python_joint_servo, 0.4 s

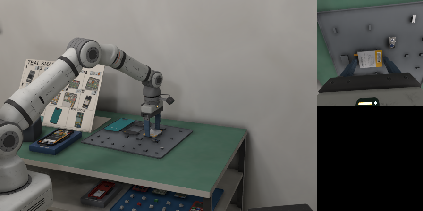R joints 19 53 68 0 59 -107, 700 -224 828, 0 0 -100, -100 4 0, 80. Torso joints 432. Base. Camera -952 -996 1539, 87 39 -31, 41 -91 -1
arm.servo_j([0.336, 0.928, 1.190, -0.001, 1.025, -1.862])
arm.gripper.move(0.080)
torso.move(0.432)
base.move(0.000, 0.000, 0.000)

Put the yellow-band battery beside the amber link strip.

arm.servo_j([0.336, 0.932, 1.195, -0.001, 1.017, -1.862])
arm.gripper.move(0.077)
